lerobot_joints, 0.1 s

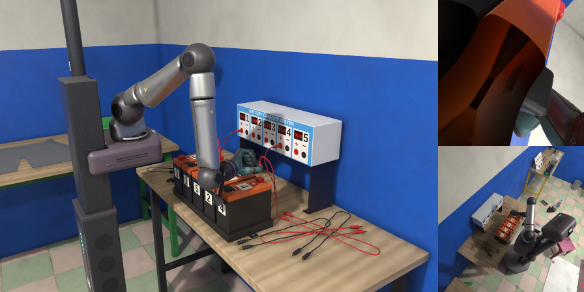R joints 63 61 -8 109 -82 -95 -73, 417 -312 1049, 93 -35 -7, 35 93 7, 0, tips 18 37 105, 19 56 108, 6 45 62, -10 43 56, -22 42 51. Torso joints 828. Base. Camera -305 -1214 1502, 49 81 -32, 85 -52 -2
{"j1.pos": 62.8, "j2.pos": 61.0, "j3.pos": -8.5, "j4.pos": 109.2, "j5.pos": -82.3, "j6.pos": -95.2, "j7.pos": -73.5, "grip.pos": 0, "thumb_x.pos": 17.7, "thumb_y.pos": 36.6, "thumb_z.pos": 105.4, "index_x.pos": 18.6, "index_y.pos": 55.8, "index_z.pos": 107.5, "middle_x.pos": 6.3, "middle_y.pos": 44.8, "middle_z.pos": 62.5, "ring_x.pos": -9.9, "ring_y.pos": 42.8, "ring_z.pos": 55.5, "little_x.pos": -21.7, "little_y.pos": 41.6, "little_z.pos": 50.6, "t1.pos": 828.2, "forward.pos": 0.0, "left.pos": 0.0, "turn_left.pos": 0.0}

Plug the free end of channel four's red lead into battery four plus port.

{"j1.pos": 62.8, "j2.pos": 62.4, "j3.pos": -8.4, "j4.pos": 108.5, "j5.pos": -82.1, "j6.pos": -95.3, "j7.pos": -74.1, "grip.pos": 0, "thumb_x.pos": 21.1, "thumb_y.pos": 58.0, "thumb_z.pos": 92.8, "index_x.pos": 24.4, "index_y.pos": 33.2, "index_z.pos": 88.2, "middle_x.pos": 6.3, "middle_y.pos": 44.8, "middle_z.pos": 62.4, "ring_x.pos": -10.1, "ring_y.pos": 42.6, "ring_z.pos": 55.5, "little_x.pos": -21.1, "little_y.pos": 40.8, "little_z.pos": 51.4, "t1.pos": 828.3, "forward.pos": -0.1, "left.pos": 0.0, "turn_left.pos": 0.0}
